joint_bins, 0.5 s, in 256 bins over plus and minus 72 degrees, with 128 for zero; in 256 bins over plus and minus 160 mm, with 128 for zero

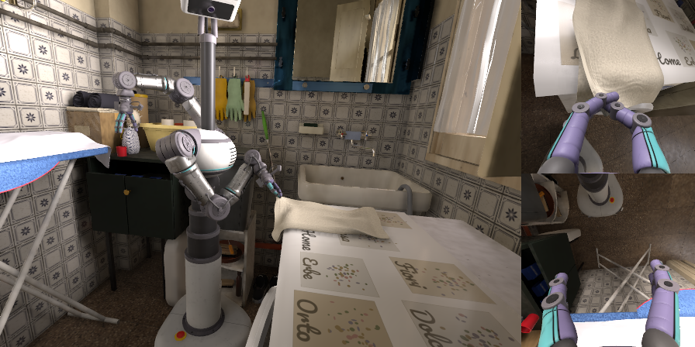R joints 151 -7 60 71 -22 -87 -31, 271 53 244, 0 0 -100, 0 100 0, 83, tips 0 -50 96, 8 49 97, -8 49 97. L joints -23 -13 41 116 47 115 -110, -306 66 44, -65 40 -65, 26 92 30, 0, tips 0 -2 92, 8 5 93, -8 -8 97. Torso joints 274. Camera -350 893 316, 13 -96 -23, -99 -15 5

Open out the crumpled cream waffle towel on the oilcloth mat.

128 128 128 128 128 128 128 255 128 128 128 128 128 128 128 128 128 130 128 128 127 127 126 126 0 128 128 128 128 128 128 128 128 128 128
